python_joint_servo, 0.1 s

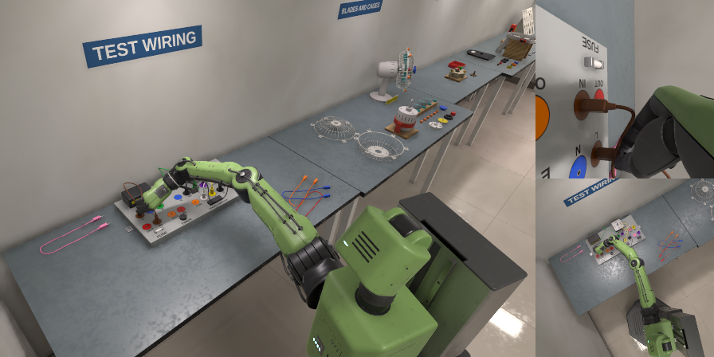R joints -30 90 39 58 26, 405 -743 66, 61 -44 -66, 62 78 6, 0, tips 12 40 124, 16 55 126, 7 45 63, -10 42 56. Torso joints 488. Base. Camera 449 270 957, -37 -70 -61, -91 41 9
arm.servo_j([-0.517, 1.565, 0.681, 1.010, 0.460])
arm.gripper.move(0.000)
arm.move_thumb(0.012, 0.040, 0.124)
arm.move_index(0.016, 0.055, 0.126)
arm.move_middle(0.007, 0.045, 0.063)
arm.move_ring(-0.010, 0.042, 0.056)
torso.move(0.488)
base.move(0.000, 0.000, 0.000)

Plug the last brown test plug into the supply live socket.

arm.servo_j([-0.517, 1.564, 0.678, 1.019, 0.465])
arm.gripper.move(0.001)
arm.move_thumb(0.017, 0.065, 0.113)
arm.move_index(0.021, 0.030, 0.114)
arm.move_middle(0.007, 0.045, 0.064)
